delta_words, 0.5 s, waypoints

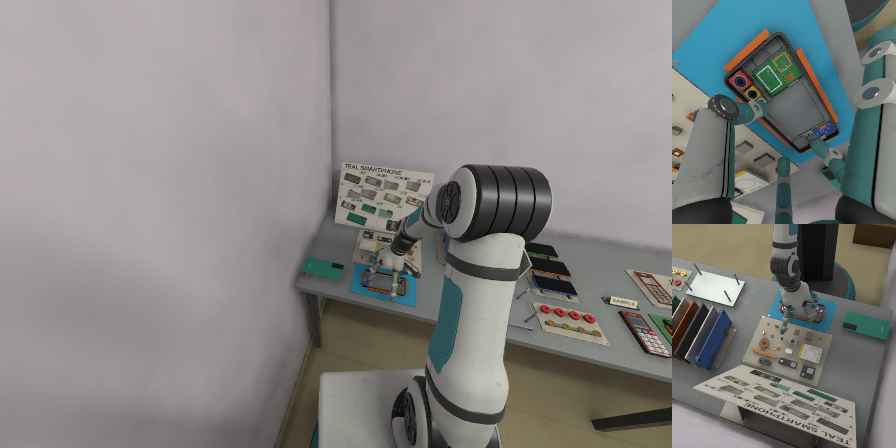R 190 741 508, -17 98 5, -95 -17 24, 72, tips 0 -44 147, 113 -36 129, 26 35 146, -26 35 146, -111 -36 131. Base. Camera 780, 0 69 73, 100 0 0

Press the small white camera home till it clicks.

R down 25 near 2t500500500i500500499m500500500r500500500l498500498 B500500500
